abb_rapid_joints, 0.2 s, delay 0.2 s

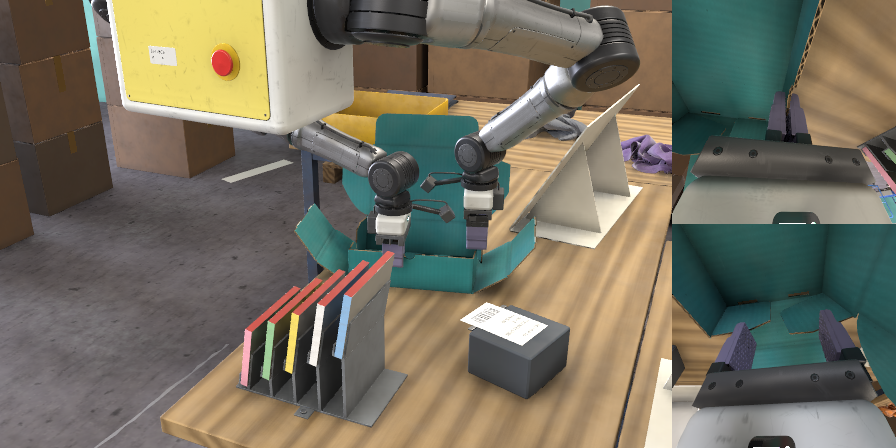R joints 75 33 -124 94 67 -49 -37, 460 -195 927, 4 1 -100, 93 36 4, 79. L joints 50 4 -103 88 50 -76 23, 324 -81 901, -1 0 -100, -94 -34 1, 3. Torso joints 563. Base. Camera -806 -699 1535, 77 51 -40, 54 -84 -3
T_ROB_R: MoveAbsJ [74.9,32.9,-124.4,93.8,67.4,-48.6,-37.3], vmax, fine, tool0;
T_ROB_R: g_MoveTo 78.9;
T_ROB_L: MoveAbsJ [50.0,4.2,-103.3,87.8,49.8,-75.7,23.4], vmax, fine, tool0;
T_ROB_L: g_MoveTo 3.0;
Set_torso [563.3];
Set_base [0.0,0.0,0.0];

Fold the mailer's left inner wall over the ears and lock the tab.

T_ROB_R: MoveAbsJ [73.5,33.9,-124.8,94.7,67.8,-49.3,-35.2], vmax, fine, tool0;
T_ROB_R: g_MoveTo 79.5;
T_ROB_L: MoveAbsJ [49.8,4.3,-103.1,87.8,49.0,-75.9,25.2], vmax, fine, tool0;
T_ROB_L: g_MoveTo 3.3;
Set_torso [562.5];
Set_base [0.1,0.0,0.0];
